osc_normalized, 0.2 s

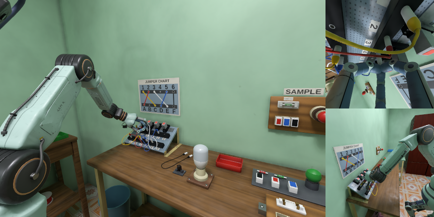R 601 110 127, 66 -54 -53, 60 -5 80, 0, tips 0 -3 132, 8 5 133, -4 5 134. Base. Camera -100 -491 418, 82 55 -19, 55 -84 -5

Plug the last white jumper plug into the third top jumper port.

[0.020, 0.000, -0.040, 0.000, 0.000, 0.000, 0.64, 0.000, 0.000, 0.000, 0.000, 0.000, 0.000, 0.000, 0.000, 0.000, 0.000, 0.000, 0.000]
